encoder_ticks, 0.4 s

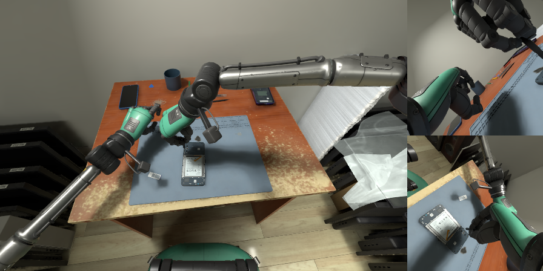R joints 101 24 -104 102 92 -48 -29, 437 64 850, 22 -13 -97, -19 97 -18, 0, tips 15 36 125, 21 47 122, 4 52 123, -9 33 67, -19 34 62. L joints 4 39 -20 109 -20 -3 45, 555 162 822, 74 -24 -63, -53 37 -76, 11, tips 17 -29 106, 18 -65 108, 7 -44 74, -10 -40 66, -21 -39 60. Torso joints 218. Base. Head 0 44. Camera 148 0 1259, 60 0 -80, 0 -100 0
3198,2320,863,3209,3100,1500,1715,0,15,36,125,21,47,122,4,52,123,-9,33,67,-19,34,62,2095,2487,1824,3292,1824,2011,2564,11,17,-29,106,18,-65,108,7,-44,74,-10,-40,66,-21,-39,60,218,0,0,2048,2050,2548

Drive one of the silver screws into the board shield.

3128,2259,948,3040,3332,1263,1029,0,15,41,123,21,46,121,4,50,122,-9,32,68,-19,33,63,2095,2490,1825,3296,1826,2009,2565,11,17,-28,106,18,-65,108,7,-44,74,-10,-40,66,-21,-39,60,216,0,0,2048,2050,2547
